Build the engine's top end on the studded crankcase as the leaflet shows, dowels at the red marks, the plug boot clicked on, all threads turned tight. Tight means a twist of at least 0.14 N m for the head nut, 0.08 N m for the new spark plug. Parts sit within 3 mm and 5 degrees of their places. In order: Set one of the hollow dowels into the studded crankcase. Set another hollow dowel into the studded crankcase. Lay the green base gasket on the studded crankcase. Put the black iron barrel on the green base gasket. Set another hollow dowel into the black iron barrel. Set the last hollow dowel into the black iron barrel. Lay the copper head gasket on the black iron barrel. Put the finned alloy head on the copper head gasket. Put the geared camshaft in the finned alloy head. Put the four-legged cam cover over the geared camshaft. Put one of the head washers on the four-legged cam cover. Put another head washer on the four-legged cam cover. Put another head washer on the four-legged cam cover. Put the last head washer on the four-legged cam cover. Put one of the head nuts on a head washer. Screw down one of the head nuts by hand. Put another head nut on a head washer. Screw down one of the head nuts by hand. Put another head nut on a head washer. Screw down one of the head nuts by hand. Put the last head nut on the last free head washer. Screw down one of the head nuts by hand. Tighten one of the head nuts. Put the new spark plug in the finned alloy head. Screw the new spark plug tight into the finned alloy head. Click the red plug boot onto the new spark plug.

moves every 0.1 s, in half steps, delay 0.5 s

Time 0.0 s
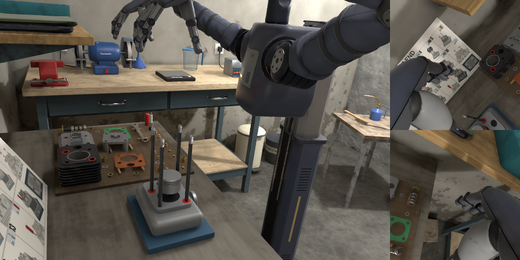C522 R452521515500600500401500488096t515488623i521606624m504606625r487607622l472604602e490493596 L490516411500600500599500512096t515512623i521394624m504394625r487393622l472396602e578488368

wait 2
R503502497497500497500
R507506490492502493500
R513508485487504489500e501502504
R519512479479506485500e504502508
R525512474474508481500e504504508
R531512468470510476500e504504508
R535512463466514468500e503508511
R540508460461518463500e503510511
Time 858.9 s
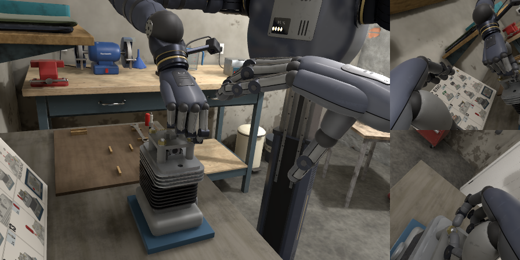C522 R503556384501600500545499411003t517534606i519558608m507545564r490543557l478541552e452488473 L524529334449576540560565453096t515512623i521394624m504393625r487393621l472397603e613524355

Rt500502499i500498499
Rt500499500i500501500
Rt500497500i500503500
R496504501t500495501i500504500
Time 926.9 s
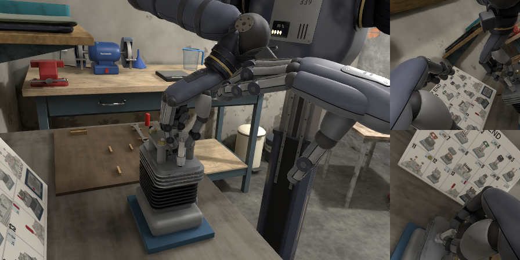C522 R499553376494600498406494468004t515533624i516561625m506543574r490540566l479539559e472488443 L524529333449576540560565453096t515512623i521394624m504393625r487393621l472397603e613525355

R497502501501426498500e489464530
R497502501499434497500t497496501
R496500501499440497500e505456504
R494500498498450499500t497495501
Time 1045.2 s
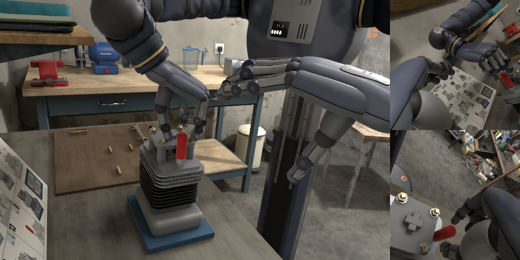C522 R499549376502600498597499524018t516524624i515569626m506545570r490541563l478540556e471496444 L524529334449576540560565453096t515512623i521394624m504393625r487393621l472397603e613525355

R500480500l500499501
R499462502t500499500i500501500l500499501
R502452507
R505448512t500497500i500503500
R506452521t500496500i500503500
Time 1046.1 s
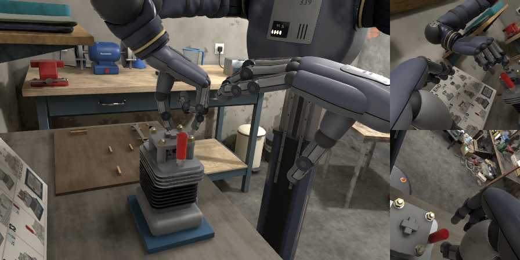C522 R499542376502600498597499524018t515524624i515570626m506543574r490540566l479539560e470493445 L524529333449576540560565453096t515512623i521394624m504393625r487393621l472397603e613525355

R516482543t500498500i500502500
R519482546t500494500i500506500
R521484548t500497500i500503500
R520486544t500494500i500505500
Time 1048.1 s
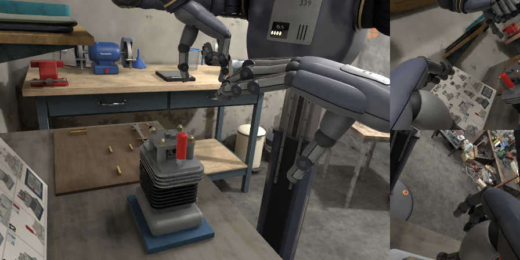C522 R508527399502600499597499524039t515509624i515584626m506544575r490540566l479539560e457488462 L524529334449576540560565453096t515512623i521394624m504393625r487393621l472397603e613526355

hold
hold
hold
hold
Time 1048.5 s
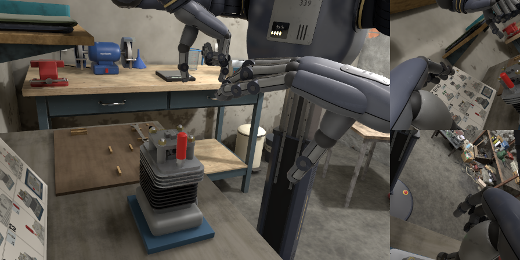C522 R508527399502600499597499524039t515509624i515584626m506544575r490540566l479539560e457488462 L524529334449576540560565453096t515512623i521394624m504393625r487393621l472397603e613526355

done
